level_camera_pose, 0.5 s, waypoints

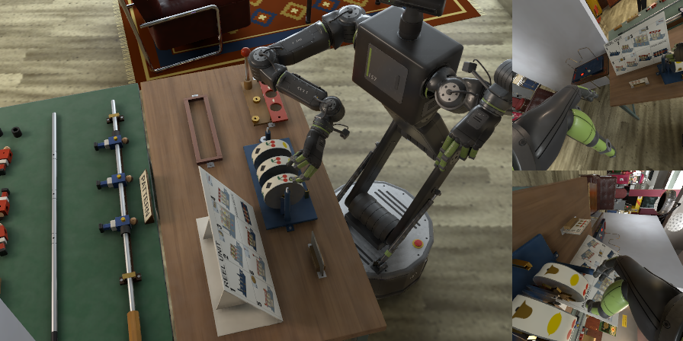R 51 1366 1112, -78 60 -16, 18 -3 -98, 47, tips 15 16 124, 24 78 125, 6 78 126, -10 40 66, -21 39 60. L 442 1085 925, 0 100 0, 80 0 61, 96, tips 15 12 123, 24 -105 124, 6 -106 125, -10 -40 67, -21 -39 59. Base. Camera 2392, -3 77 63, 100 4 0
R513841528422560484518497402047t500500500i500500500m500500500r500500500l500500500 L611771481500600500580500561096t500500500i500500500m500500500r500500500l500500500 B500500500

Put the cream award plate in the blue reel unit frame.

R513831528468595494514499401047 L610771481500600500580500561096r500500499l499500501
